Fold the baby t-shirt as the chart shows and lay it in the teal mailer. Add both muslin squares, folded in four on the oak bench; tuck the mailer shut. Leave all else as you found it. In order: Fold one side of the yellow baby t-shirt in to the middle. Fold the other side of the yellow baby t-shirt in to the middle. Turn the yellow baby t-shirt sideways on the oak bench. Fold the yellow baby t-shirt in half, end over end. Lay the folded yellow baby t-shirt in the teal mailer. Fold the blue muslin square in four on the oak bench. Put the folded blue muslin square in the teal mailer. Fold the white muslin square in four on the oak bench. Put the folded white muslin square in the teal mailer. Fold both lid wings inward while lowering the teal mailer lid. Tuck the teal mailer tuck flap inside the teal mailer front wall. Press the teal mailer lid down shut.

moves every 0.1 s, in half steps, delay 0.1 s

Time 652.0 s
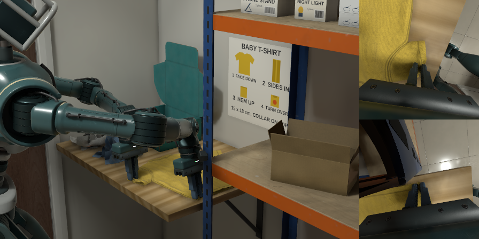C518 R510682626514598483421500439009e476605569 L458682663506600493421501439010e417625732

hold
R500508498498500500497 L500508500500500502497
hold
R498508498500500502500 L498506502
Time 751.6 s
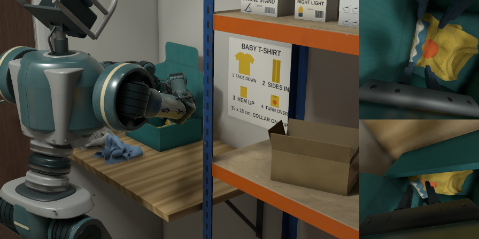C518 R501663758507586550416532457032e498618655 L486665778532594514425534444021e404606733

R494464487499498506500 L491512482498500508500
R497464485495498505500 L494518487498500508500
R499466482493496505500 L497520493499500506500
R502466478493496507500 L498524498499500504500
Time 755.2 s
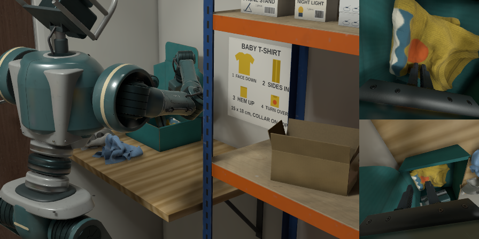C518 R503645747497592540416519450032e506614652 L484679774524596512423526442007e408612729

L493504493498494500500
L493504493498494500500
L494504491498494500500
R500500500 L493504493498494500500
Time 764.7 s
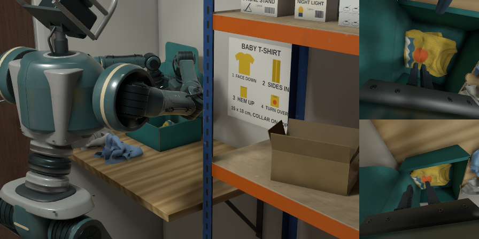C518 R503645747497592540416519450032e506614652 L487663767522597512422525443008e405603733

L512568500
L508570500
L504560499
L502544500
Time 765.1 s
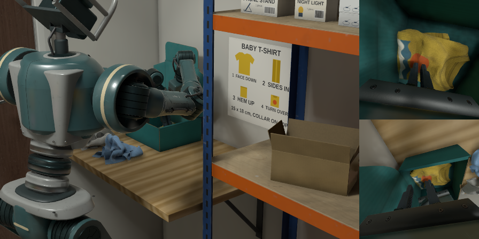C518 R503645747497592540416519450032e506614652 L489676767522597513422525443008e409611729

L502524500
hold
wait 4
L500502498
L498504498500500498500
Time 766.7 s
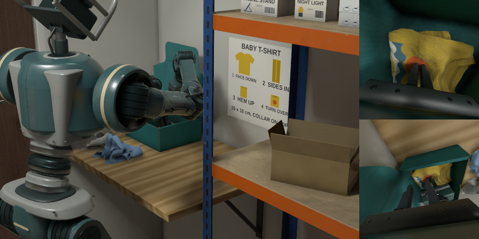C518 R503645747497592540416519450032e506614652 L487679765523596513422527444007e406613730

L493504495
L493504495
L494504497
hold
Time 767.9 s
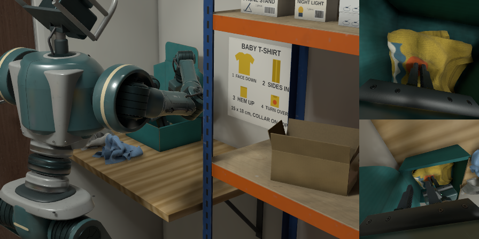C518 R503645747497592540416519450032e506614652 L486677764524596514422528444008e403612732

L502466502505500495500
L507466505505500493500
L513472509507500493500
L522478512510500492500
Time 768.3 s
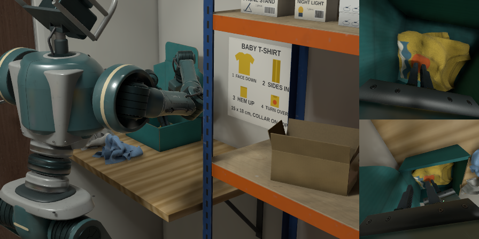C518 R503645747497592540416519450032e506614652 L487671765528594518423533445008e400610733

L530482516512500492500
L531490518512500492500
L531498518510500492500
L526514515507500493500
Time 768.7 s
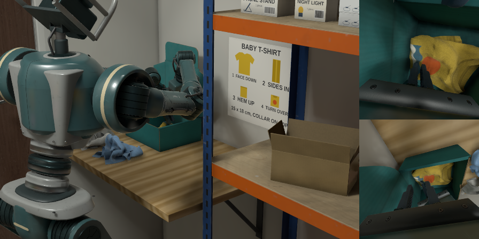C518 R503645747497592540416519450032e506614652 L494668769534591525426542448008e404609732

L518528512505500495500
L511536506
L506534503
L504528501
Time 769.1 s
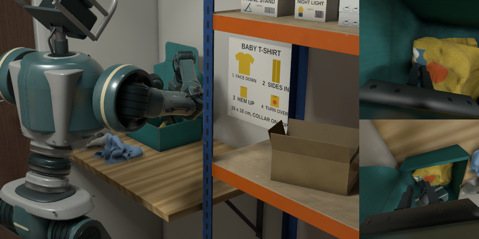C518 R503645747497592540416519450032e506614652 L497676771536589527426545449008e408613729

L500520502
L498494502
L496468499498500502500
L490444498497500504500
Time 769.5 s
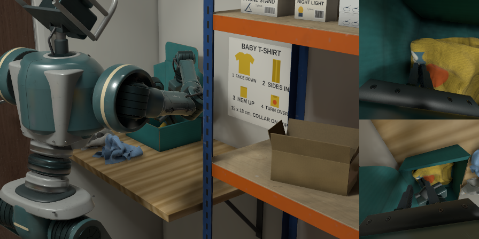C518 R503645747497592540416519450032e506614652 L496674771535590527426544449008e408613729

L482430497495500505500e484460519
L474428495490500510500e487454516
L471432492485500513500
L465434489483500515500
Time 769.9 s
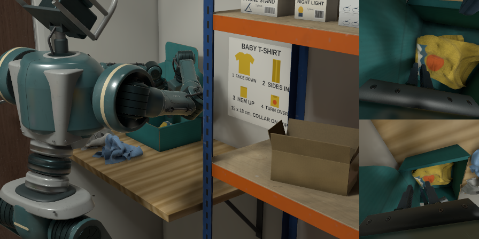C518 R503645747497592540416519450032e506614652 L491659770529593521424536446008e405604733

L458436488483502515500
L452436487483502515500
L448440486485500515500
L453452489487500514500
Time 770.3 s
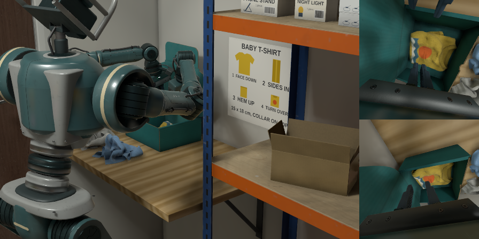C518 R503645747497592540416519450032e506614652 L481645767518598509420520443008e401597735

L463466491490500510500
L481482494
L494496499498500502500
hold
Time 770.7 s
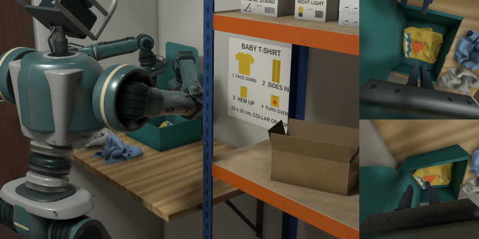C518 R503645747497592540416519450032e506614652 L476640766514599505419514443008e399595736

hold
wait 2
L500500500 B499501497
B495505487
B489510472
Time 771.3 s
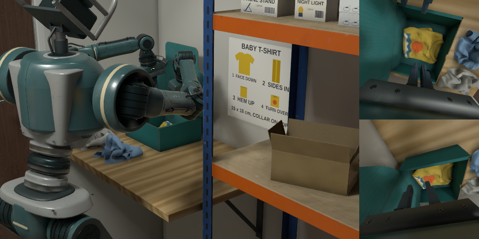C518 R503645746497592540415519450032e506614651 L477641765514599504419514443008e400595736

B484516458
B480521446
B477524437
B475526431
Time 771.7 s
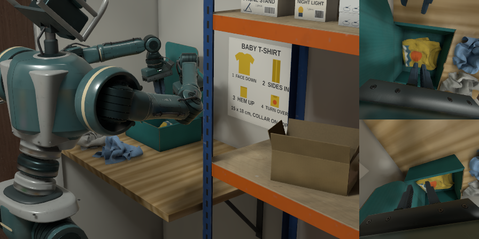C518 R510645732502592540409519462032e498614635 L486641754514599502412514455008e407595735

B474528428
B475528428
B476526432
B478523438
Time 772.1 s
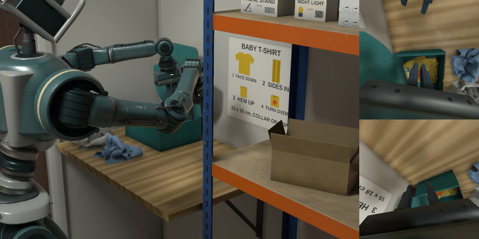C518 R516645707511592539403519483032e484614615 L497640734514599499404514475008e416595733

B481520448
B485515460
R500502502498500500500 B490510473
B496504487
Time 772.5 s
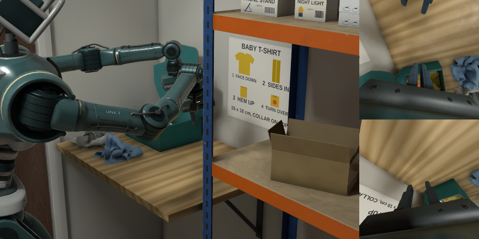C518 R517645690517592536402519497032e473614605 L503640719514599497402514489008e421595731

R502500500
hold
hold
hold
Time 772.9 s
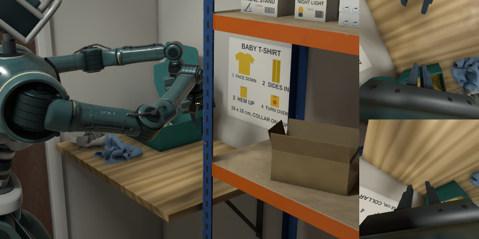C518 R517645689517592536402519498032e473614605 L503641718514599497401514490008e422595730

hold
R491500494498494500540 L497500504500502500540
R478500488494486497540 L495500507502504500540
R467502479493478497540 L492498511502506502540
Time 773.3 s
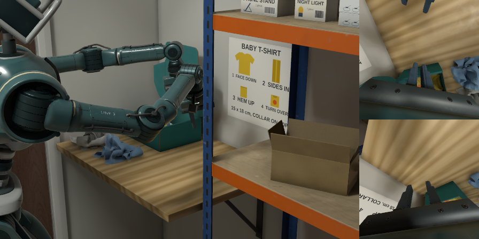C518 R515645687516592535402520493043e473615603 L503641719514599497401514492018e421595731

R460502476491472496540 L491498515502506502540
R458504476491470496538 L491498517502506500533
R457502479491470496500 L489498516502506500500
R457502481491470496500 L489498514502506502500
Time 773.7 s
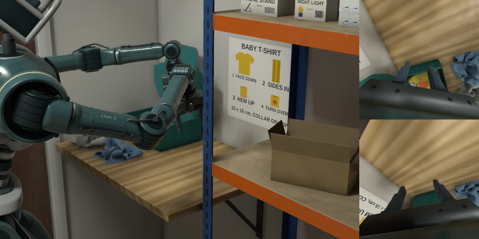C518 R506645682512594532407522471079e474617598 L501640722513599498401513497054e419594733

R454504483491470496500 L491500515504508503500
R456504483491470496500 L491500517504508503500
R456502485491470496500 L489498516502506502500
R458502486489470496500e499506496 L489498514502506500500
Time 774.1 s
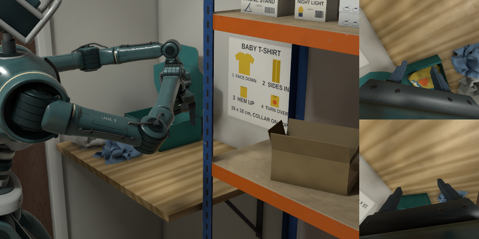C518 R496646679509596528417523449090e475619594 L498640726511599499401511502060e418594734

R458504488489470496500 L491498515502508500500
R457504492491470496500 L491498517502508502500
R459504492491470496500 L491498517502506502500
R461502492491470496500 L489498514504506501500
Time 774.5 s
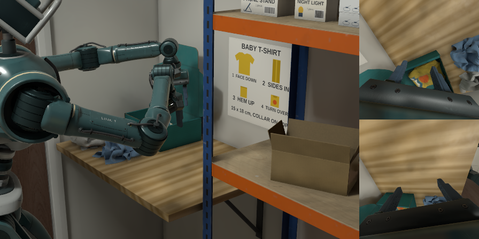C518 R487647676507597522432521430090e475620594 L496640729510600500401510508060e417594736

R460502494491470496500 L489500514504506501500
R460502494491470496500 L491500515502508502500
R462504495491470496500e507478503 L491498517502508502500
R462504497491470496500e507476503 L489498514502506502500
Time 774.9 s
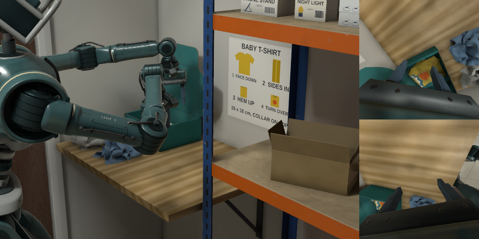C518 R478648675506598517451517415090e476617595 L494639732509600501401508514060e415594737

R464502499491470496500e505478505 L489498514502506502500
R461504501494470499500e505480505 L491500515504506503500
R463504503498470500500e504488501 L491500517504508501500
R462506505500468500500 L489498516502508500500
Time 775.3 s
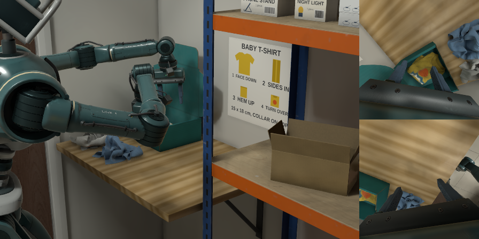C518 R470648675504599513472514405090e477613595 L492639735507600503402507519060e413593738

R460506508500468500500 L489498516502506502500
R459508510500468502500 L491498515502506502500
R459510512500468502500 L491500515502506502500
R459510514500468500500 L489500514502508500500
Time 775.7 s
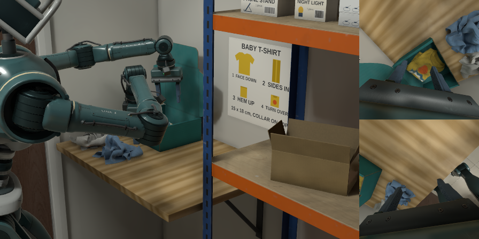C518 R461650677500599514496514401090e476614598 L490639739506600504403505524060e412593740

R456510516500468500500 L489498516504508501500
R458510516500470500500 L491498517504506503500
R458512518500470500500 L491498515502506502500
R457512520500468500500 L489500514502508502500
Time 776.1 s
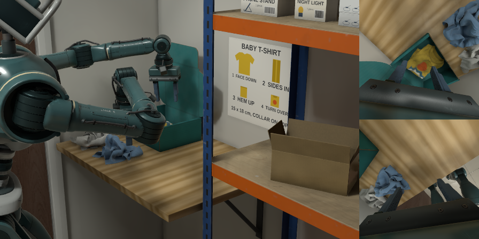C518 R452652681498599514519514403090e473614603 L488638742505600505404503529060e410593741

R455512524500468500500 L489500514502508502500
R457512524500468500500 L491498515502506500500
R459514525500468500500 L491498515502506500500
R458514527500468502500 L491498515502506502500
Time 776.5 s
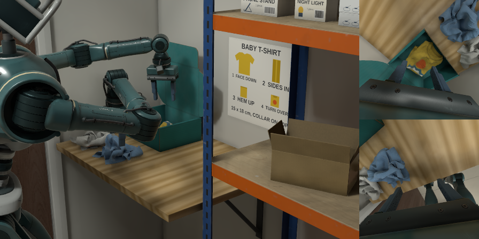C518 R442655686495599513543514411090e470615609 L485638745505600507406502534060e408593742

R458514528500470502500 L491498517504506503500
R465512524500476500500 L491500515504506501500
R474508517500482500500 L492500509502504500500
R488504510500490500500 L497500504e497494504
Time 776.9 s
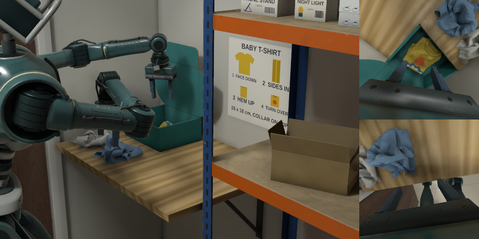C518 R434658691492599511559514420090e466615616 L483638748504600508407500538060e407593743

Re495506503 Le500492500
hold
hold
hold
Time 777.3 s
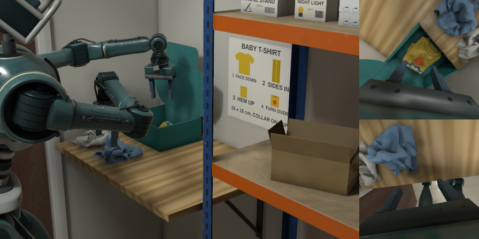C518 R434658692491599511560514421090e465615616 L484638748504600508407500538060e407592743

hold
L500500500 B497498502
R500500500 B489493509
L498498500500502500500 B477487518
B465480527
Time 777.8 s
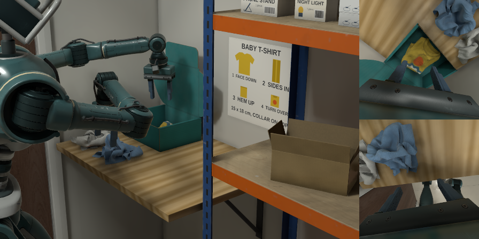C518 R431658690491599511561514422090e462615614 L480638748503600508407500536060e400592740

B456474533
B450471537
B448469539
B449470539
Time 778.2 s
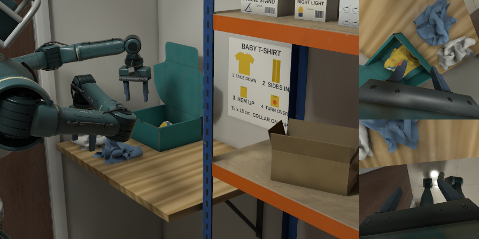C518 R410658677490599510569514429090e448615605 L452638740502600508404500527060e372592723

B453472537
B459476531
B469482524
B480489515
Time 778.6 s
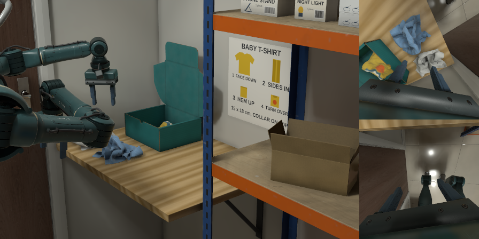C518 R390658662489599509576514437090e436615595 L425637729502600509401500517060e350592705

B492496506
hold
hold
B499499500
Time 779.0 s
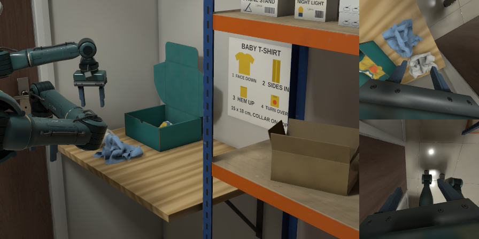C518 R387658660489599509577514438090e435615594 L421638727502600509401500515060e348592704

L503504494500496498500
Re500500500 L509512485499490496500e502516498
L514524480497482495500e507532497
L519532473495474493500e509542496
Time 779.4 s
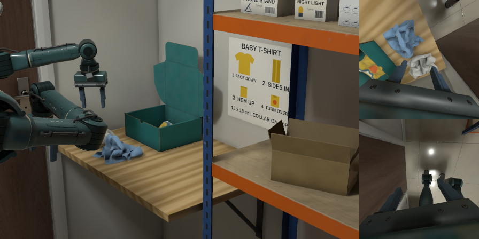C518 R386658659489599509577514438090e435615594 L422640725503600508401502510060e348595703

L523536466494466491500e505550493
L523542464492458488500e502554492
L521546465491450486500e498564489
L517546467487444485500e495574485
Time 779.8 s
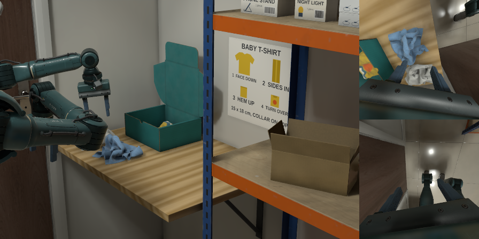C518 R386658659489599509577514438090e435615594 L427648717509599505402510482060e349607701

L512546470485436485500e491576482
L507546477483430484500e486578479
L499544485483426484500e483578474
L489542496480424486500e477576471
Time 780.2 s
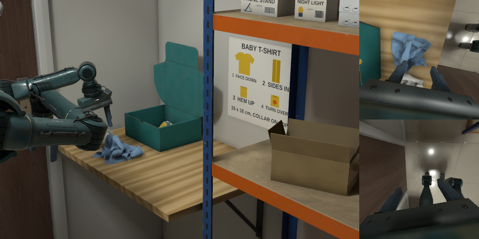C518 R386658659489599509577514438090e435615594 L429658711520598500425515436060e346624696

L481540504480426488500e475568471
L473540511482428490500e473560472
L471536515483434493500e473552472
L468532516485442495500e476544475
